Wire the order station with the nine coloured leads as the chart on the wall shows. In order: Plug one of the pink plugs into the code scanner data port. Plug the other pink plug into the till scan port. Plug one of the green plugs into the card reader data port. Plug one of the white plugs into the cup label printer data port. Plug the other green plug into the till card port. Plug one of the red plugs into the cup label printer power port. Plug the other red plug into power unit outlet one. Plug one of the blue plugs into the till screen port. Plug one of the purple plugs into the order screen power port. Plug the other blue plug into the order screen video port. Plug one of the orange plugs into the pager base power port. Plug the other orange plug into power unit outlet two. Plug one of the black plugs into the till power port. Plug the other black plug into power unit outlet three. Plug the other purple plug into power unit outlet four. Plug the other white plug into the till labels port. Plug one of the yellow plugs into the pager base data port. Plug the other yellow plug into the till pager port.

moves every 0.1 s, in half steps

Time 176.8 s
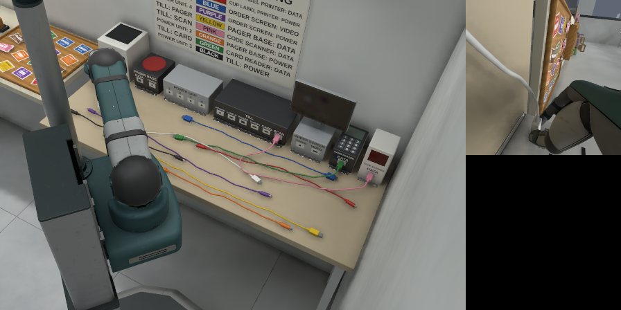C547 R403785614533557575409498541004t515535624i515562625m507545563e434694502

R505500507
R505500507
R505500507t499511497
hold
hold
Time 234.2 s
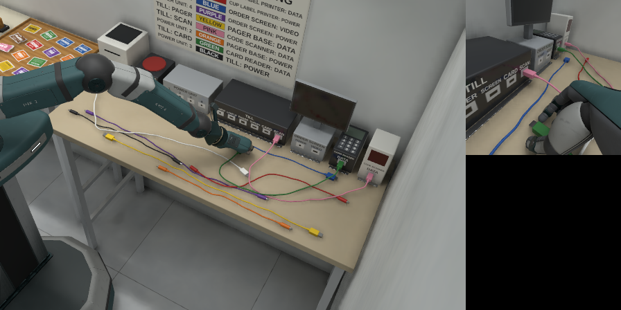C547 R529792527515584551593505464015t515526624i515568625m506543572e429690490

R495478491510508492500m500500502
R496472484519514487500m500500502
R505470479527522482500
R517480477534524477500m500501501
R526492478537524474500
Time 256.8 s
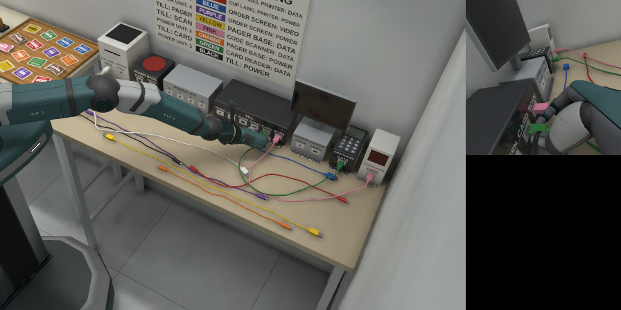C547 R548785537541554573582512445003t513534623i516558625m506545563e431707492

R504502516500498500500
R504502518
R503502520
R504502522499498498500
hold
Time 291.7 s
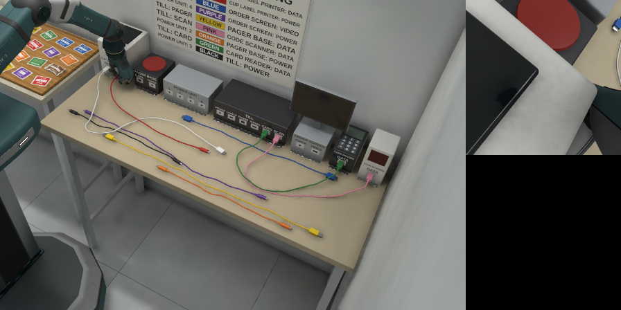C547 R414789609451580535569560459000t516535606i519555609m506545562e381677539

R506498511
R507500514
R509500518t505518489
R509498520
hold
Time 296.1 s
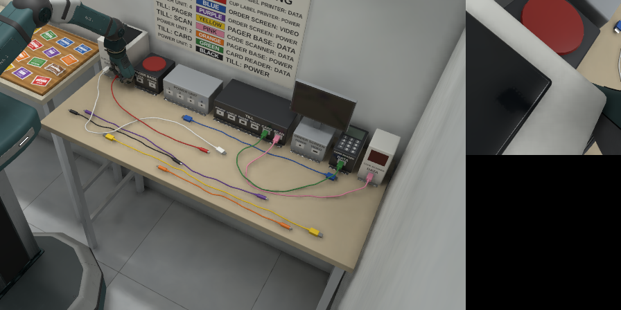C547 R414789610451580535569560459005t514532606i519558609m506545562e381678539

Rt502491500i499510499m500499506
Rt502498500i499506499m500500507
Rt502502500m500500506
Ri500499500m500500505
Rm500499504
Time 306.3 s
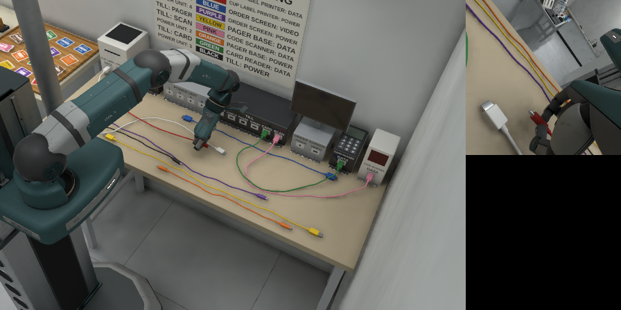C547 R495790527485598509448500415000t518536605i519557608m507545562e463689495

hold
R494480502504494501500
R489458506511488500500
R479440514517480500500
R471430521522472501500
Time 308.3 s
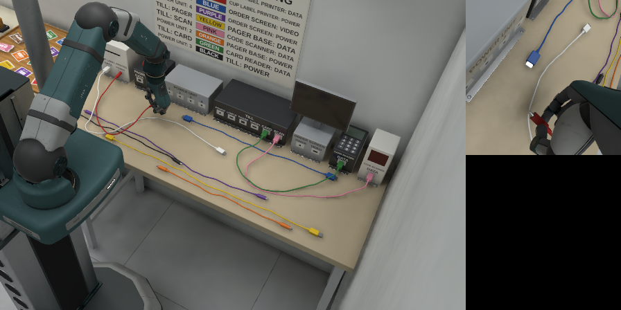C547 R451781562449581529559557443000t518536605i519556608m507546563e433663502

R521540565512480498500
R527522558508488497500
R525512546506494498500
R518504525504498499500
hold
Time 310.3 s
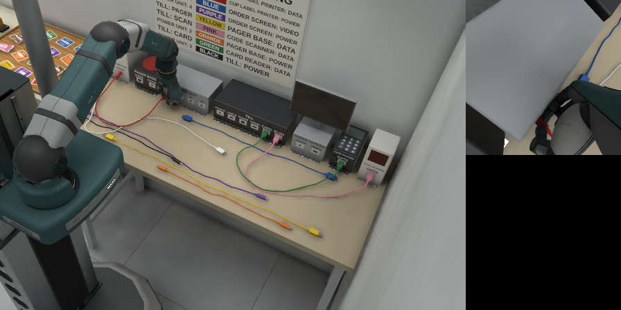C547 R459790583448580529568560458000t518536606i520557608m507546562e436679510

R503504501t503515492i502485490
R503498501t502516490i498484488
R502494499t503518489i501482487
R502494499t504516491i504484489
R500494500t504518489i504482487
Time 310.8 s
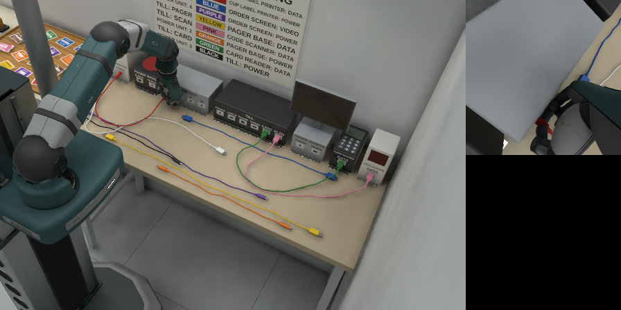C547 R459790583448580529568560458000t517537605i519557608m507546562e436679510

hold
R499500503
R501504502
R503502503
R504500505
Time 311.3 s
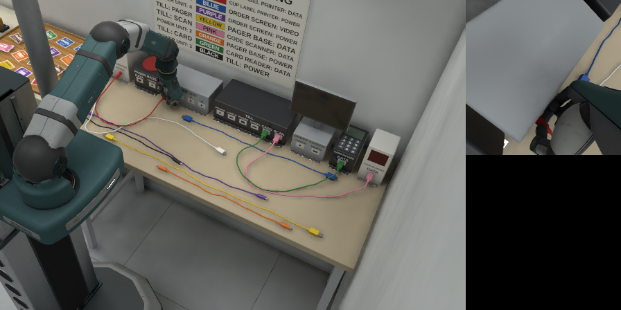C547 R459790583448580529568560458000t518536605i519556608m507546562e436679510

R504500505
hold
R501500504
hold
hold
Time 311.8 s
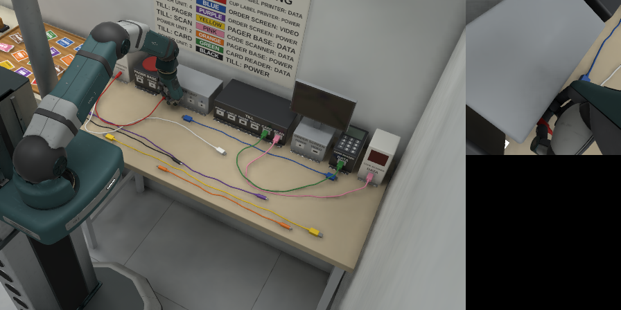C547 R459790583448580530568560458000t517537605i519557608m507546562e436680510

R505496502500502500500
R507492502
R508492505
R508496510
R507498514
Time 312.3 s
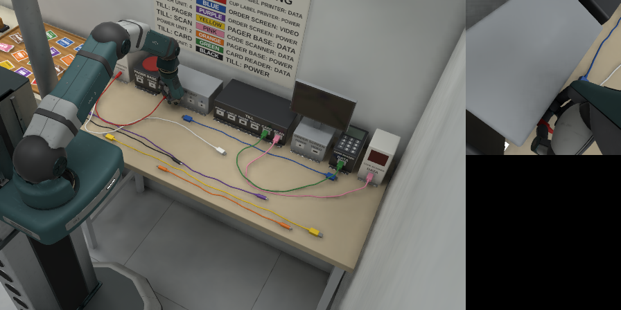C547 R460789583448580530568560457000t517537605i519557608m507546562e437680510

R508498516
hold
R506498511
hold
hold
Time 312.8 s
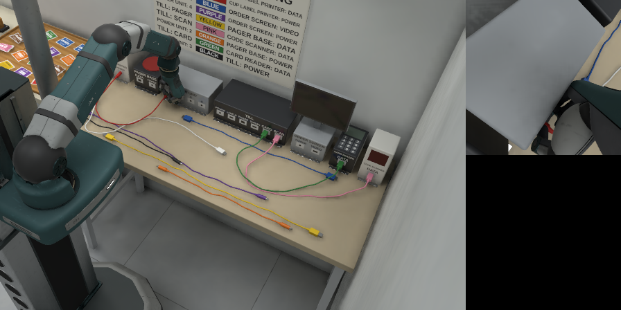C547 R461789585448580530568560457000t516537605i519557608m507546562e437681510

R501502502
hold
hold
hold
R500500500
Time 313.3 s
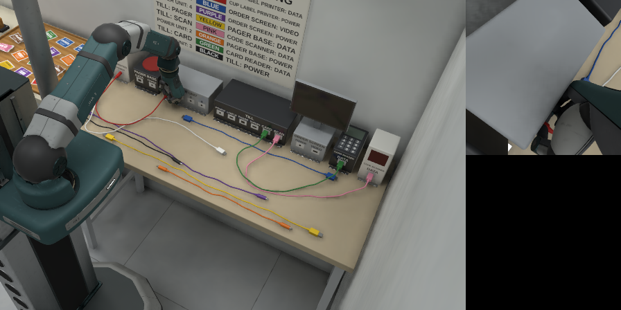C547 R461789584448580530568560457000t517537605i519556608m507546562e437681510

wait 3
R500500500
hold
Rt505518490
hold
hold
Rt503510495i502490494
Rt500501500i500499500
Rt500498500i500502500
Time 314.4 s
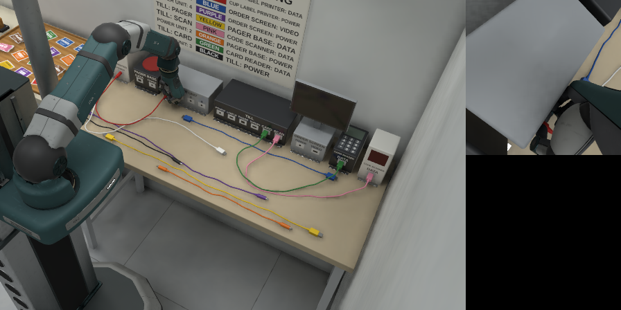C547 R460789584448580530568560458000t518536605i519557608m507546562e437680510

Rt500496501i499504500
Rt500492500i499509499m500499502
Rt500492500i499509499m500499506
Rt500495501i499506500
Ri500501500m500500506
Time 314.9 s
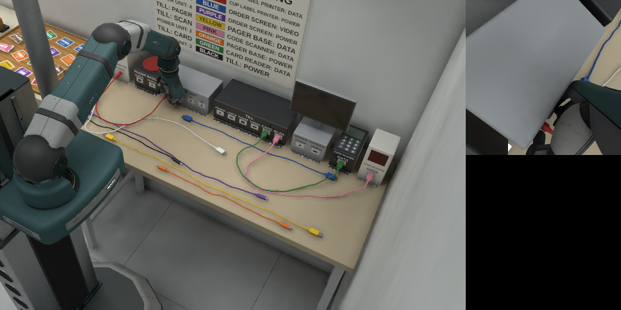C547 R461789584448580530568560458014t517527606i518567607m507544567e437681510

Rm500500506
Rt500501500i500499500m500499505
Rm500499504
hold
hold
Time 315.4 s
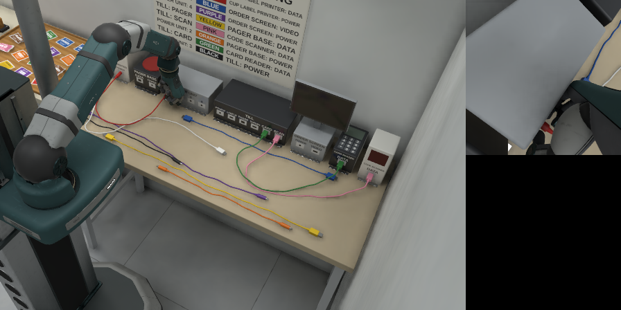C547 R460789584448580530568560457012t517528607i518566607m507543574e437681510

R510482498502502499500
R523466494504504499500
R540462481508508497500
R555470465511512494500
R572480451516516492500
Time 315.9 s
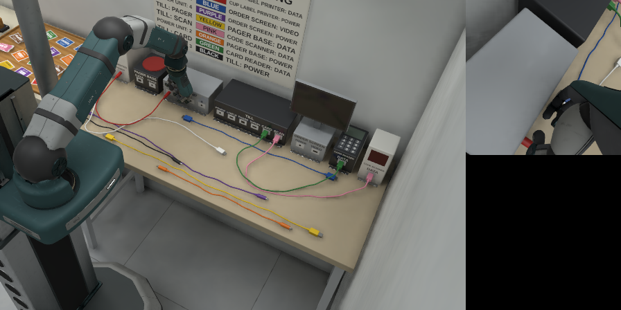C547 R471782580453579539567561457012t517528607i518566607m507543574e440673505

R585488442519518489500
R594492436519520489500
R595494434519522487500
R597494433521522486500
R597494433520522484500
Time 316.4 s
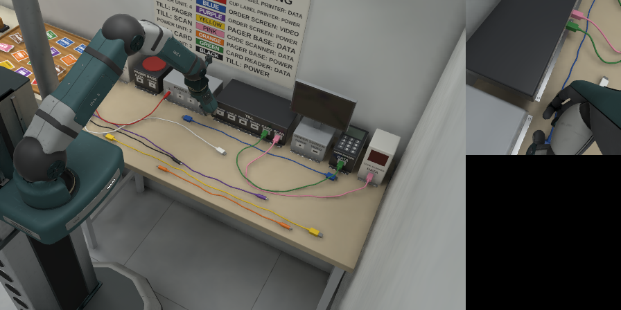C547 R496780563472574561566561455012t517528607i518566607m507543574e449663493

R597494433518522485500
R596494436518520485500
R587496441515518484500
R576496447514516486500
R563496456510514488500
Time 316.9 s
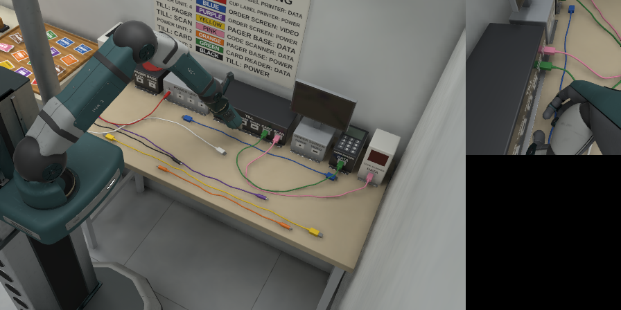C547 R520778549493567574566559453012t517528607i518566607m507543574e457661484

R550498463507510491500
R530500476504506494500
hold
hold
hold
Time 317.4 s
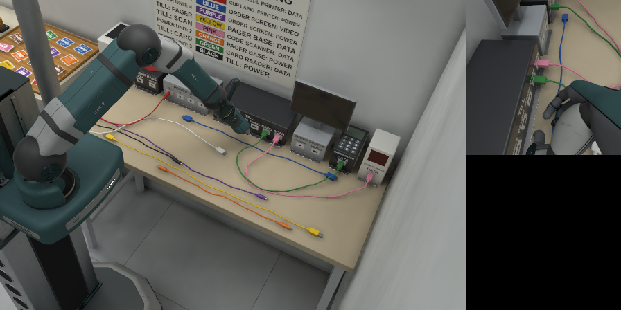C547 R525778545499565576566558452012t517528607i518566607m507543574e459662481

B497500500
R500500500 B489500500
B477500500
B464500500
B453500500
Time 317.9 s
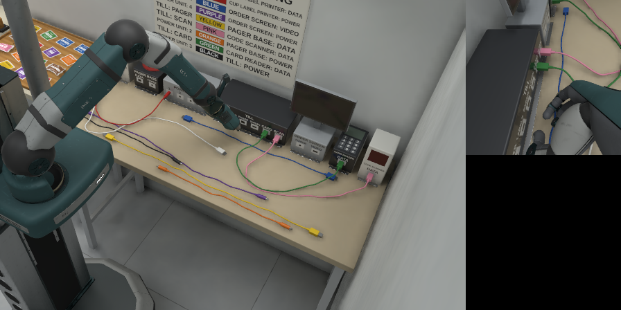C547 R515778551498565576566558452012t517528607i518566607m507543574e451662486

B445500500
B440500500
B437500500
B436500500
B438500500
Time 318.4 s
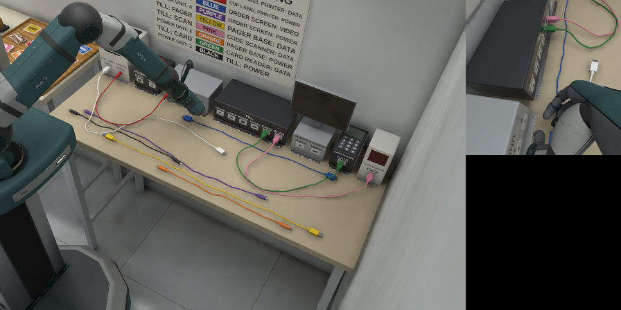C547 R486778567499565576566558452012t517528607i518566607m507543574e423662501

B442500500
B449500500
B458500500
B469500500
B482500500
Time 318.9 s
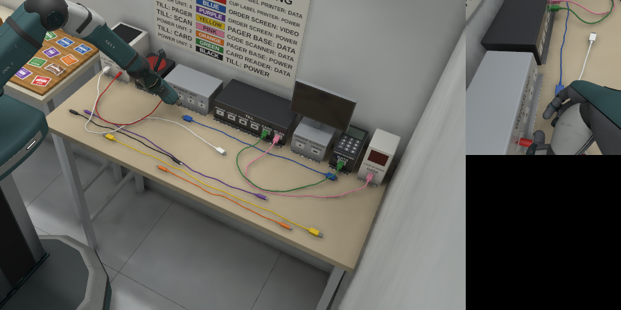C547 R465778578499565576566557452012t517528607i518566607m507543574e401662513

hold
hold
hold
hold
R498486501
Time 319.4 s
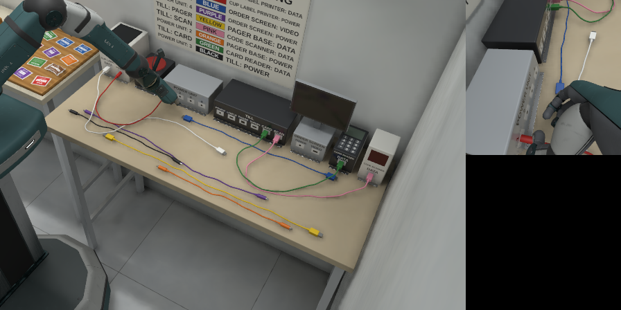C547 R465778578499565576566558452012t517528607i518566607m507543574e400662514

R501474497
R501466497
R498464501
R498476501
R500492500
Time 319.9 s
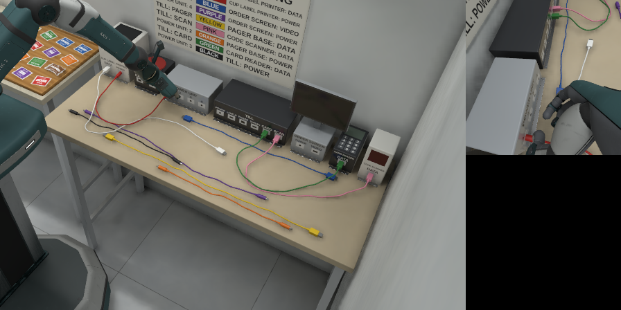C547 R465770577499565576566558452012t517528607i518566607m507543574e397657512

hold
hold
hold
Rt501497504i499504506
Rt500487513i497516515
Rt499473518i497530517
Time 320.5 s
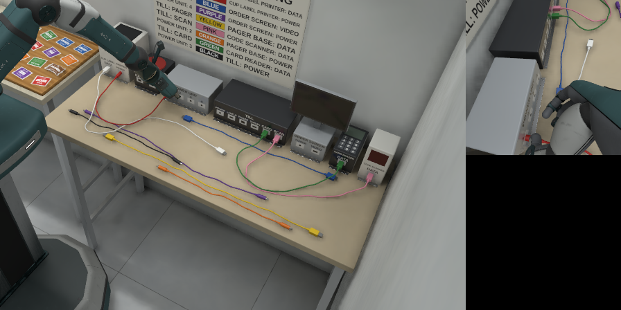C547 R465771578499565576566558452018t518524611i516571615m507543574e397657512

Rt500469513i499534509
Rt499472504i501522501
Rt498485499i501510498
Rt498492498
hold
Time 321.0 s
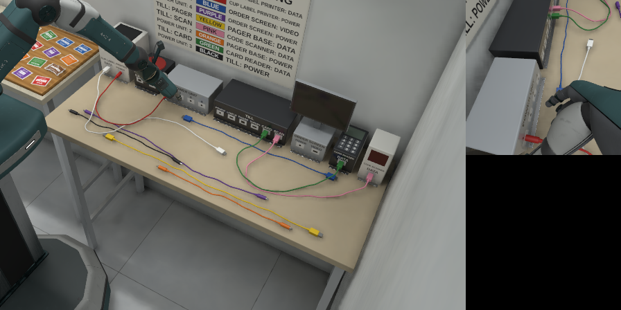C547 R465771578499565576566558452070t516489623i515605624m507543574e397657512

hold
R508500493492482490500t500510501i500490502
R516502486482462481500t500517502i500482502
R521506482479454478500t500517501i500483501
R521508482479454476500t499513500i500488500
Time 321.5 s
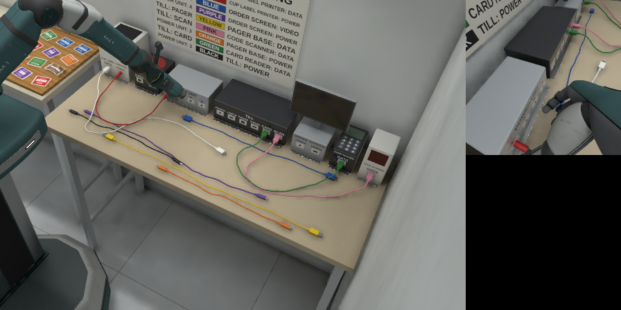C547 R468772574489575565584542466047t516504625i515588625m507543574e399658510

R519508482478452474500t500512500i500488500
R520508480476452475500t500514500i500487500
R520510480476454475500t500513500i500488500
R519510482476454475500t500510500i500495500
R517510483474452475500t500507500i500495500
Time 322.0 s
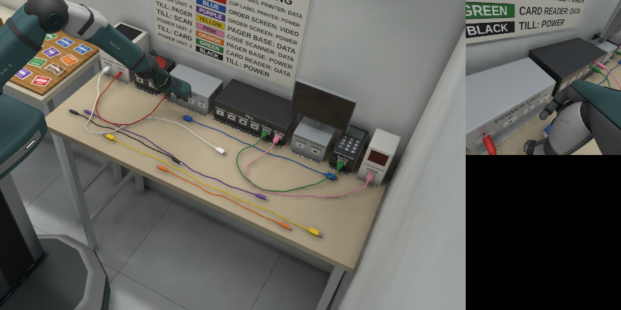C547 R473775568485590540599516501023t515521624i515574625m507543574e402661509

R515510484474454475500t500502500i500496500
R515510484474454475500t500498500i500499500
R515510484474454475500t501507499i501492499m500500499
R515512484472454476500t500501500i500499500m499500500
R515512484472454476500t500508499i500493499m500500499
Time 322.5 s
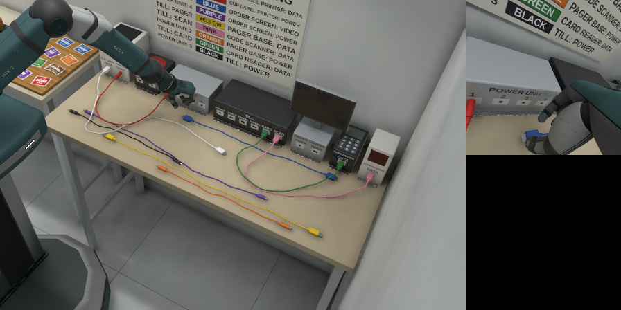C547 R478779563495599511591500542015t516525624i516568625m506543574e405663508

R514512484472454476500t499498500i499502500m500500501
R513512483472456476500
R511514483472456474500
R511516483472456474500
R510520486472458476500
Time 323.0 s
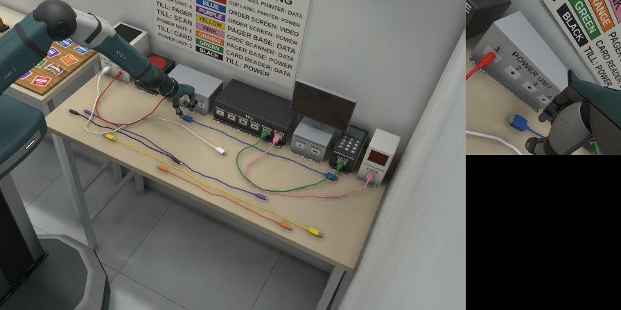C547 R482782558519597487566497576018t515524624i515569625m506543575e406665508

R506522487475462479500
R504514492484478486500
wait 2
R500500500500500500500
hold
R499500503
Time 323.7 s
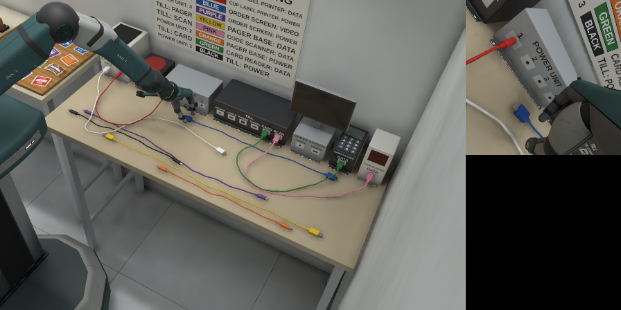C547 R483785556529594481554500584018t515524624i515569625m506543575e407667509

R497504514499496498500
R494510525499492496500
R493518528499490496500
R494524524499492496500
R495524515499494498500
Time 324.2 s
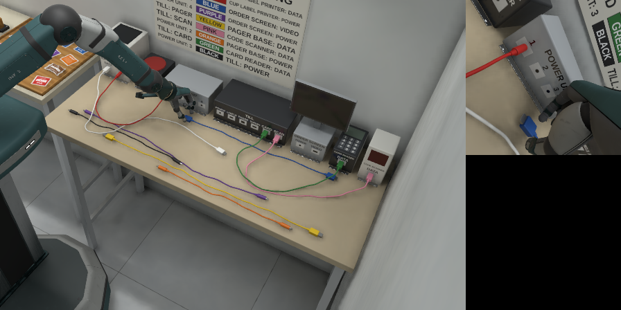C547 R482789562533593482549500587018t515524624i515569625m506543575e408671512

R498520505
R500518500
R500514500500500500500
hold
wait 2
Rt501505500i500496500
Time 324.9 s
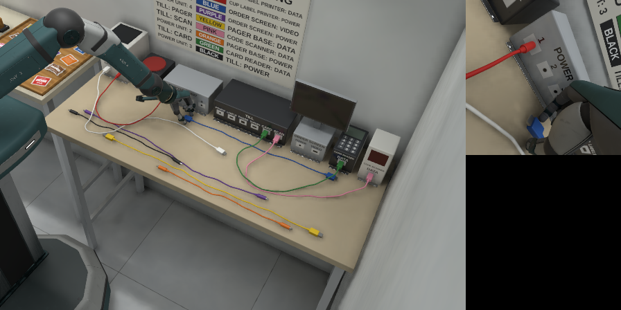C547 R482792562533593482548500588018t514524624i515569625m506543575e409674513

hold
hold
Rt501504500i501496500
Rt500504500i500496500
Ri500496500
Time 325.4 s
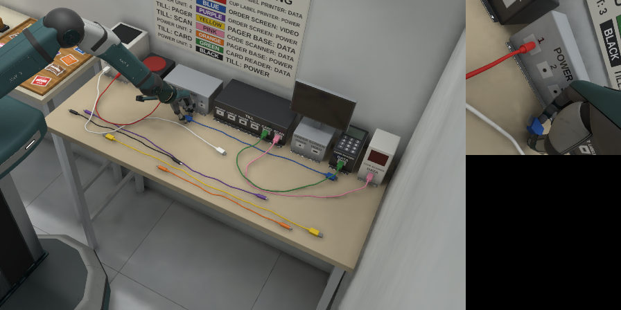C547 R482792563533593482548500588010t515529624i515564625m506543575e409674513

R499504498t500504500i500495500
Rt501504500i501495500
Rt501500500i500498500
Rt501503499i501496499m500500498
R499498498m500500497
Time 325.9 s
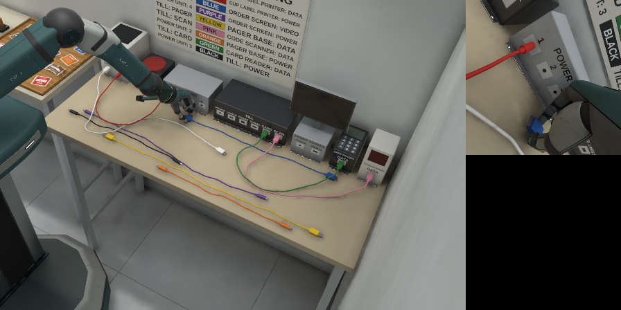C547 R482792563533593482548500588008t515531624i515563626m507543574e409674513

R499488498t500506499i501494498
R498482501t500505499m500500497
R498482507m500500497
R498490511500498500500m500500497
R498500511
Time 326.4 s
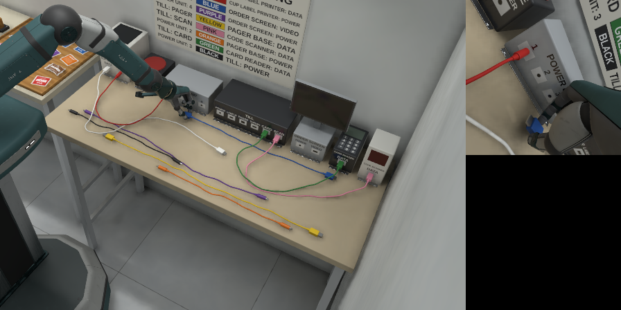C547 R482789564533593482547500588007t515531624i515562625m507544569e407672513

R497508510500498500500
R498512505
R498512501
R500510500
R502506499504508505500
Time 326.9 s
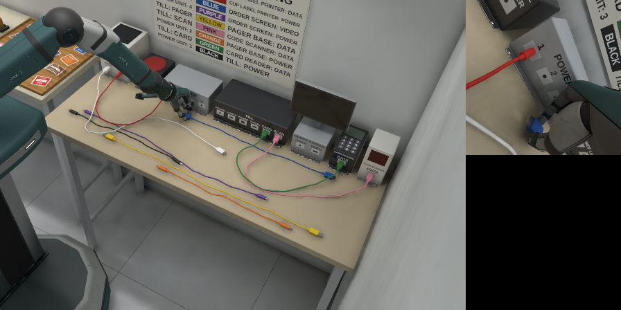C547 R481792565532593482547500588007t515531624i515562625m507544569e408674514

R504502499511522517500
R506498498517534524500
R506498498520538525500
R505500496519540523500
R505500496520540520500
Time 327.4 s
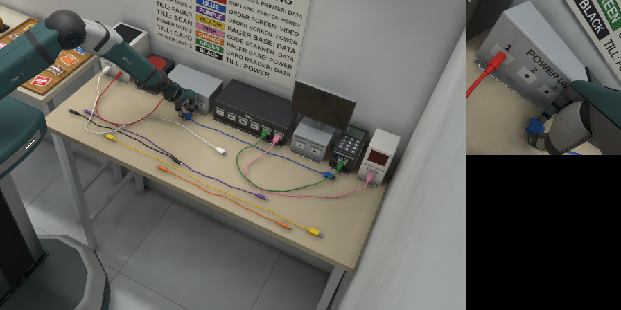C547 R482792565510599490570500571007t514531624i515562625m507544569e409675513

R503500497521540518500
R502500495523540517500
R502500493524540515500
R502500493526538512500
R502500493526538512500
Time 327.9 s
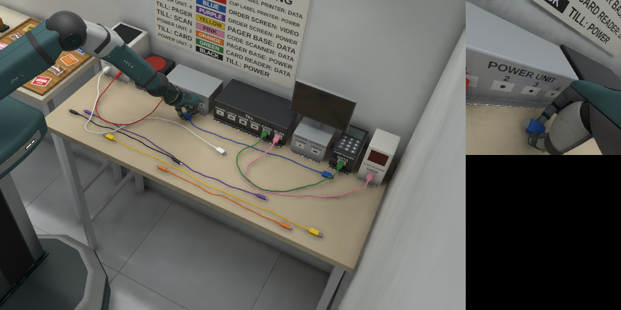C547 R482792564495599514593500537007t514531624i515562625m507544569e410675511

R500502494527538511500
R500502494531538508500
R500502494532536506500
R498504494533534503500
R497504492535534502500
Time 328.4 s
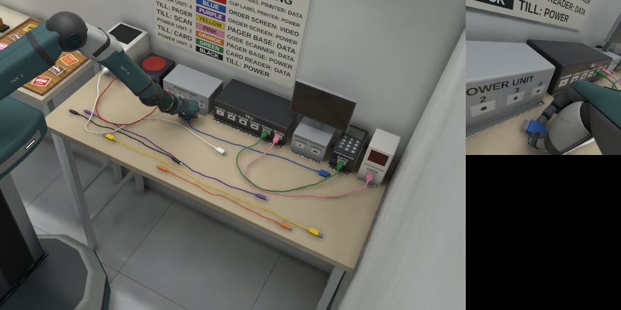C547 R482792564499590544600500503007t514531624i515562625m507544569e411674510

R497506492538532499500
R499506496539530496500
R499508498541526496500
R502508499542524493500
R502508499543520491500
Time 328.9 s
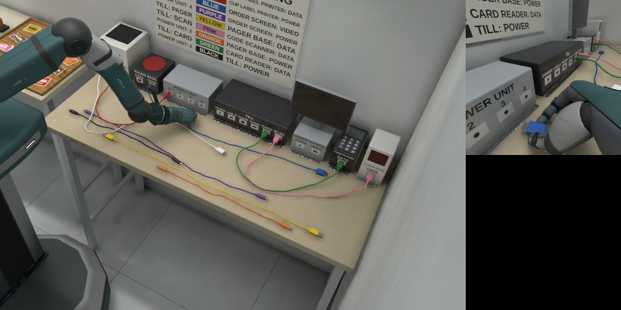C547 R482792565516567572598500478007t515531624i515562625m507544569e413679511

R502510499545518488500
R501510502545516488500
R501510504546512486500
R503508501536508487500
R502504499
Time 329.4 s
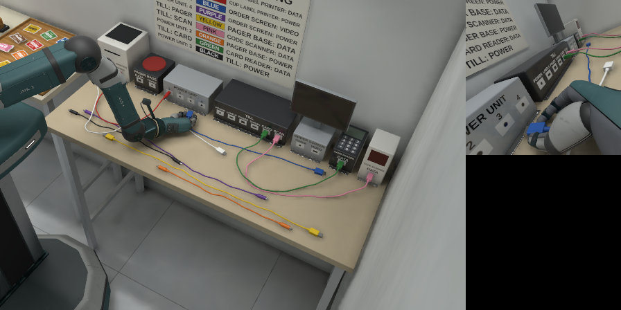C547 R483793566531535588594500467007t515531624i515562625m507544569e416693513

R500502500506500498500
R500500500
hold
hold
Rt501505499m500500499
